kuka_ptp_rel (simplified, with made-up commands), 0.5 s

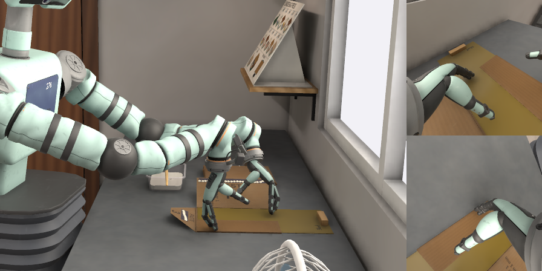R joints 74 2 -44 53 88 -119 -110, 567 56 45, 57 24 -79, -73 -31 -62, 81, tips 13 -10 103, 18 89 104, 3 89 105. L joints 49 31 -14 66 86 -87 46, 614 191 32, -28 -52 -81, -96 10 27, 81, tips 13 11 103, 17 -87 105, 4 -90 105. Torso joints 226. Base. Camera 751 -1492 606, -16 96 -23, 99 17 3

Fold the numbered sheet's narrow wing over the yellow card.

R: SET_middle({middle_x 0.0, middle_y 1.3, middle_z 0.0})
